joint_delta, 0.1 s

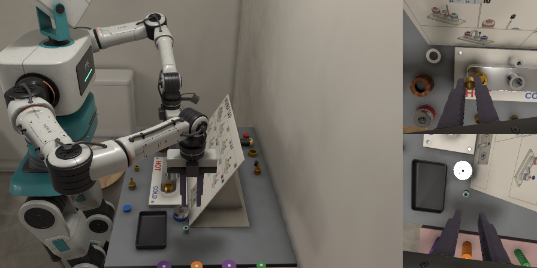R joints 87 59 -87 99 89 -91 -50, 471 -321 149, 0 0 -100, 100 -1 0, 30. L joints 102 16 -114 101 -82 68 -88, 408 37 98, -1 0 -100, 18 -98 0, 17. Torso joints 388. Base. Camera 443 -1059 840, 6 84 -53, 100 -5 3

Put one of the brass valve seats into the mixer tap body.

R500500500501500500501500 L484468508487491500429495 B500500500
